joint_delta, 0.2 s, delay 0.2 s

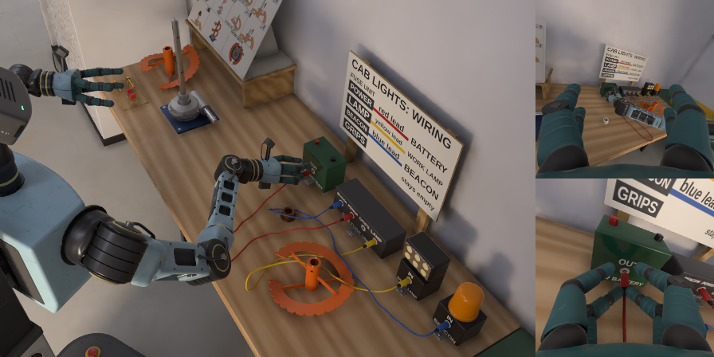R joints 37 15 -37 68 -37 -65 147, 697 -296 60, 76 -57 -31, -47 -81 34, 24, tips 19 -20 131, 19 20 131, -19 8 128, -19 -9 128. L joints 18 50 -2 141 -97 45 -77, 436 89 361, 53 -84 -7, -79 -53 31, 112, tips 19 66 131, 19 -66 131, -19 -66 131, -19 66 131. Torso joints 616. Base. Camera -326 -784 1180, 60 35 -72, 51 -86 1

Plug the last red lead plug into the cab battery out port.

R505499501486500509503499t500500500i500500500m500484491r500516491 L501500499499500500500500 B500500500
